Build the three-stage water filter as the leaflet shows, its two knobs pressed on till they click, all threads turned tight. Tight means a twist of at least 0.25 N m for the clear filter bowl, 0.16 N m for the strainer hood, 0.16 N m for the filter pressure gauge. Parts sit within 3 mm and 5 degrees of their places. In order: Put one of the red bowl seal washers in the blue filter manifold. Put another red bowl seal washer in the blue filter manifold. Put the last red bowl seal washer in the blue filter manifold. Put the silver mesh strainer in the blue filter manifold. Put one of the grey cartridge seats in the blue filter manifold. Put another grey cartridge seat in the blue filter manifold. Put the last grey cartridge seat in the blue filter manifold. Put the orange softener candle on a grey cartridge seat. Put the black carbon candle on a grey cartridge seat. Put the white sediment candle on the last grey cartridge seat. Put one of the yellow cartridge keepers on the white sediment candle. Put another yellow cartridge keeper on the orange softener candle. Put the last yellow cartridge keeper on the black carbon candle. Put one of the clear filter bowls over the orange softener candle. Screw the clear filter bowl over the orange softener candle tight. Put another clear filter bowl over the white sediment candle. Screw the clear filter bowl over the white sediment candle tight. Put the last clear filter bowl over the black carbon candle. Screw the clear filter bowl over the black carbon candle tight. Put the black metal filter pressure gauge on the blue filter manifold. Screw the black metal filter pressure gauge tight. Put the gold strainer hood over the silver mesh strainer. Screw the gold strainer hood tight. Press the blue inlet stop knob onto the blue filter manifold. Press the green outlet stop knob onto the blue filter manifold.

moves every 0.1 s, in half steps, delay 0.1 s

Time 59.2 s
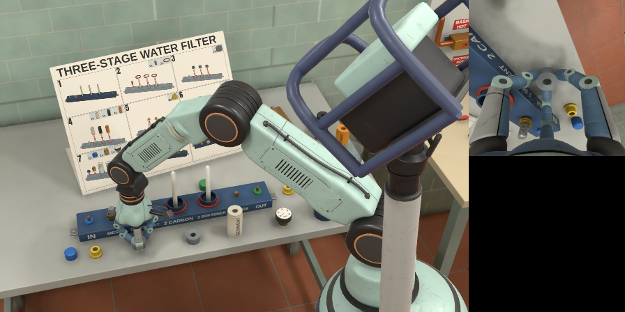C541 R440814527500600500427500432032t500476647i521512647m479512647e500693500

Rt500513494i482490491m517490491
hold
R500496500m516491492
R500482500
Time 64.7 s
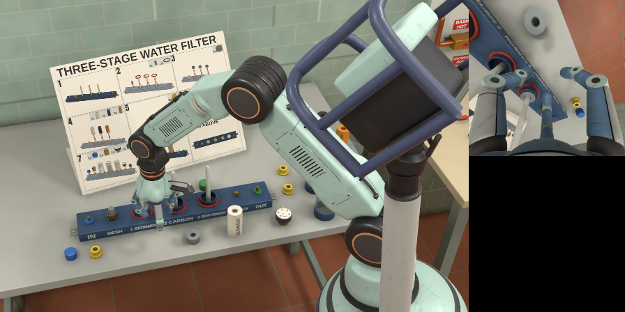C541 R458800531500600501427500431051t500466647i529517647m471517647e514676500

R579524503
R560522509
R539518508
R520512504
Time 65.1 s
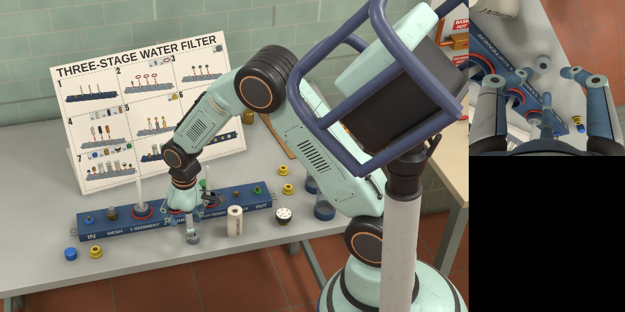C541 R473805531500600500427500432051t500466647i529517647m471517647e517673501

hold
hold
R498510501
R497520503
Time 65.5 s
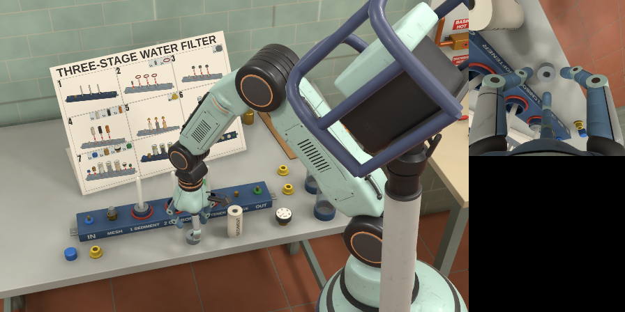C541 R475807532500600500427500431051t500466647i529517647m471517647e517674502

R497526503
R498526501
R500522500
R500516500
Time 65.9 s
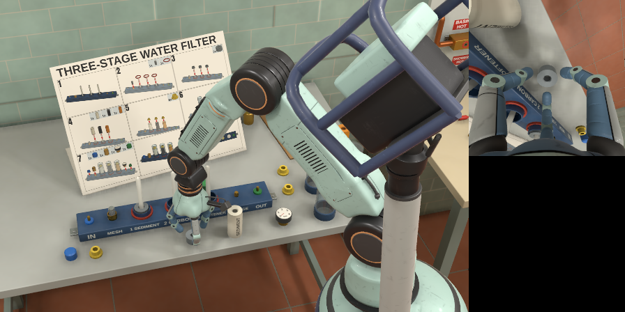C541 R474812532500600500427500431051t500466647i529517647m471517647e514678504

R500508500
hold
hold
Rt500505500i495497500m505497500
hold
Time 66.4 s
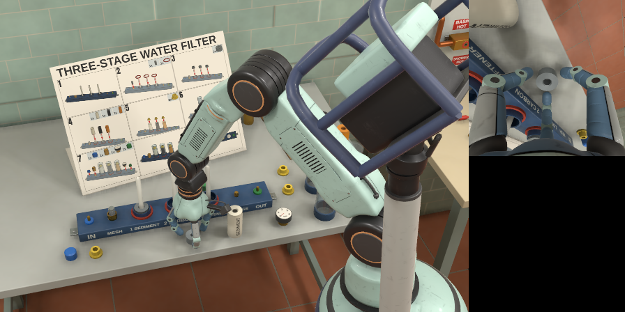C541 R474814532500600500427500431051t500466647i529517647m471517647e514678504

Rt500505500
Rt500505500i495497500m505497500
Rt500505500i495497500m505497500
Rt500505500m505497500
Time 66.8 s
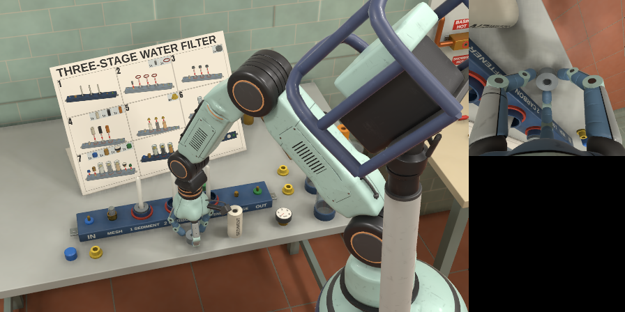C541 R474814532500600500427500431038t500473647i523513647m477514647e514678504

Rt500505500i495497500m505497500
Rt500502499i496498498m504498498
Rt500507497i490494495m510494495
Rt500512495i484491492m516491492
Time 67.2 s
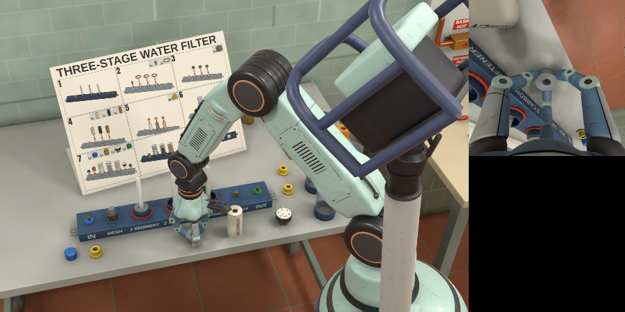C541 R474814532500600500427500431032t500476647i520511647m479512647e514678504

Rt500513494i483491491m517490491
Ri484492492
R500498500
R500482500
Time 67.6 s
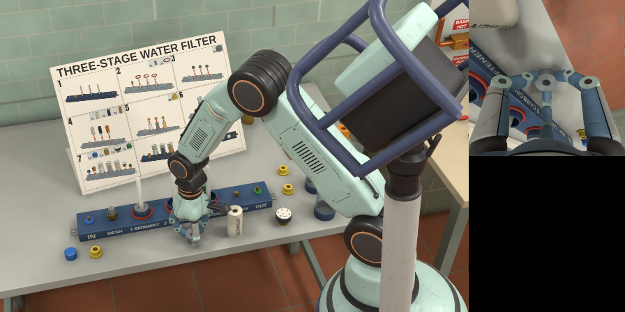C541 R474813532500600500427500431030t500477646i519511646m480512646e514678504

R500462500
R499436503
R497414505498500501500
R494402508
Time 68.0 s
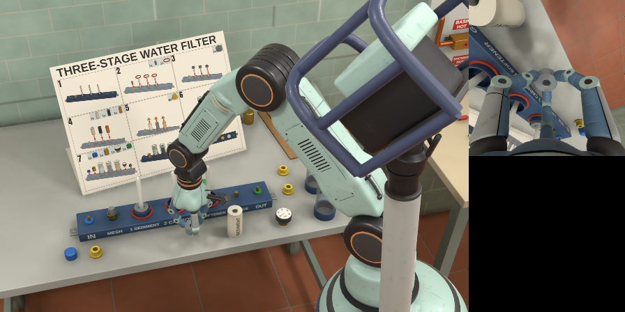C541 R474800532500600500427500431030t500477646i519511646m480512646e520671500

R490400514
R481406525
R473410539
R469426551
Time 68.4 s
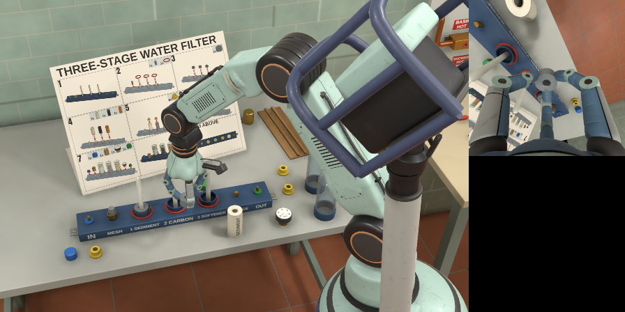C541 R470779538500600500427500431030t500477646i519511646m480512646e527664497

R465438558
R465466560
R470492556
R479506543
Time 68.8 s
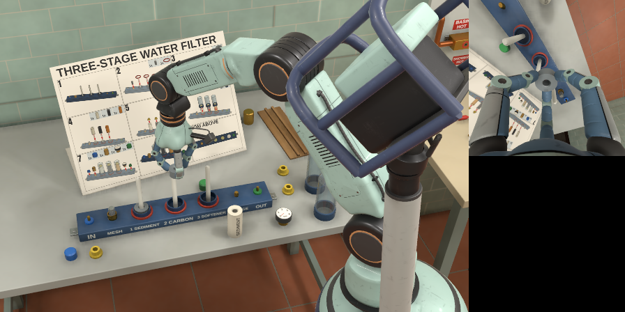C541 R464770551500600499427500431030t500477646i519511646m480512646e525668502

R487510530
R494508513
hold
hold
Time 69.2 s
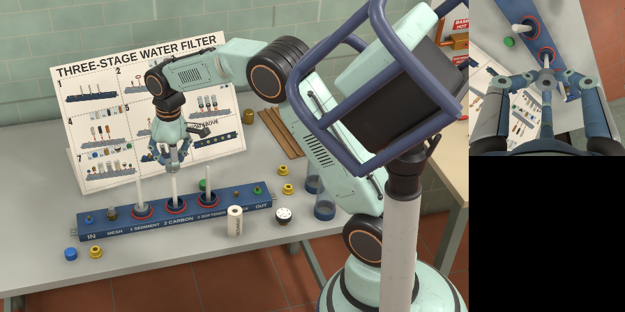C541 R462772555500600500427500431030t500477646i519511646m480512646e523671505

R500500500
R500502500
R502510499
R504518499
R502522499
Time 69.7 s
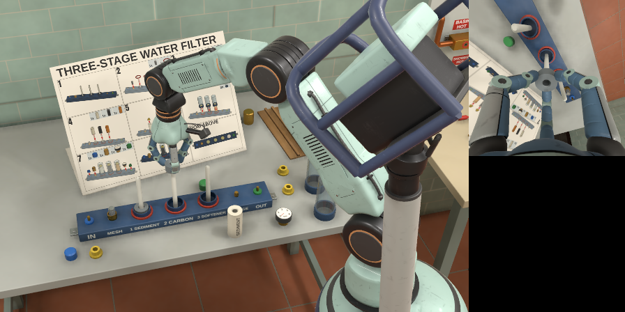C541 R462773554500600500427500431030t500477646i519511646m480512646e522671505

R500526500
R500540500
R500556500
R502570499
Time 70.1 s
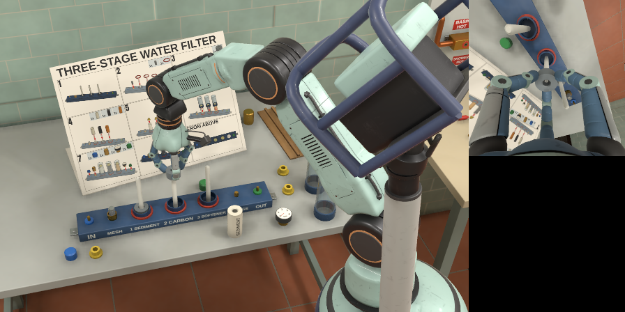C541 R462781554500600500427500431030t500477646i519511646m479512646e520675507

R502578499
R502570499
R502556499
R501540497
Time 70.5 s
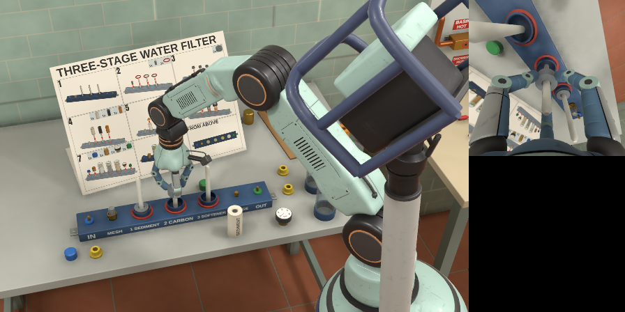C541 R462797554500600500427500431030t500477646i519511646m479512646e515681511

R502528499
R502514499
hold
hold
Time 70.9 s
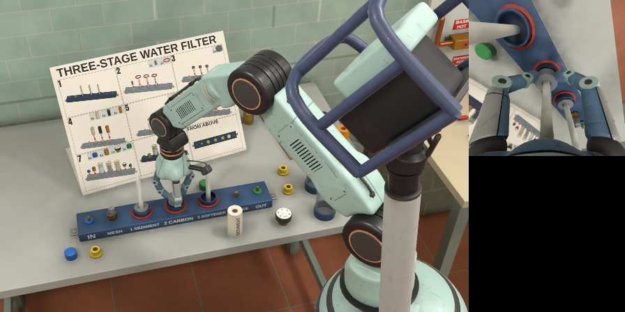C541 R462802554500600500427500431030t500477646i519511646m479512646e514683512

R500500500t500509497i489493495m513493494
R500500500500502500500t500503499i496498498m505498498
Rt500499500i501501500m499500500
Rt500497500i503502500m497501500
Rt500495500i504502500m496502500
